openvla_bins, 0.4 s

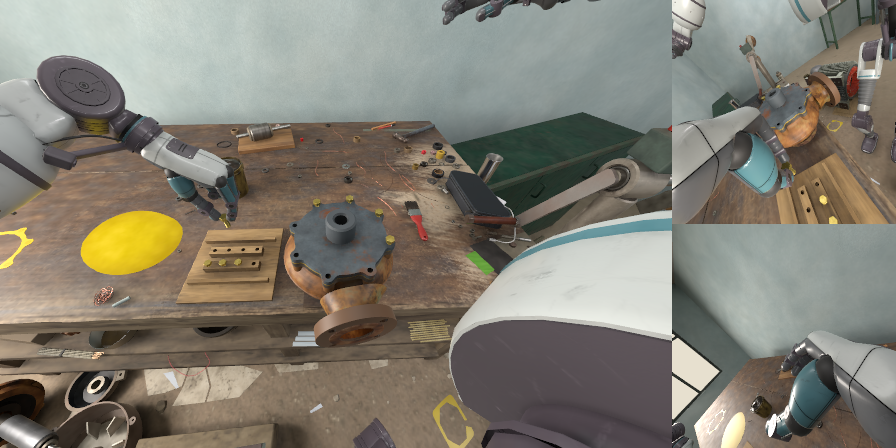R 280 -458 480, -88 48 8, -32 -69 65, 84, tips 21 6 153, 30 110 155, 6 110 155. L -240 -22 477, 3 67 74, -100 5 0, 3, tips 21 -40 153, 25 -72 155, 9 -55 79. Base. Head -38 48. Camera 557, 0 -67 -74

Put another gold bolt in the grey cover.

128 128 128 128 128 128 179 128 128 128 128 128 128 128 128 128 195 142 105 128 128 128 0 128 128 128 128 128 128 128 128 128 128 128 128 128 128
